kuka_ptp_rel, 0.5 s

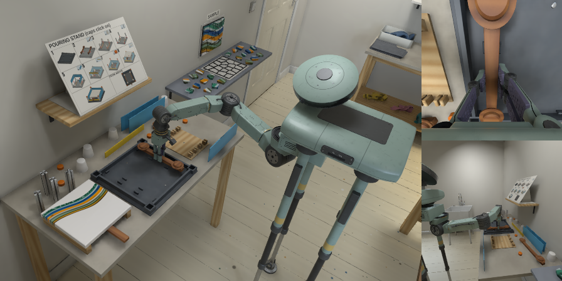R joints 20 101 -89 86 -79 92 -113, 743 231 871, 0 0 -100, 1 100 0, 23. Torso joints 610. Base. Camera -93 1327 2085, 36 -70 -62, -84 -54 11

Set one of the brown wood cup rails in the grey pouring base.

PTP_REL {A1 0.01, A2 -1.12, A3 -1.04, A4 0.57, A5 -1.06, A6 -1.19, A7 0.33}
GRIP(14.9)
